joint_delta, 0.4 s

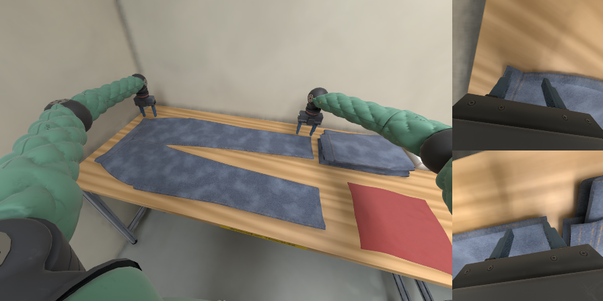R joints 84 18 -96 55 -90 80 -149, 1021 -110 841, 0 0 -100, 10 -100 0, 61. L joints 77 55 -82 40 87 -82 5, 885 828 839, -1 0 -100, 33 -94 0, 61. Torso joints 651. Base. Head 20 42. Camera 145 34 1416, 69 25 -68, 34 -94 0

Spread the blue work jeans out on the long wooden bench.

R488496497490496487495500 L495502478509517523490500 B500500500
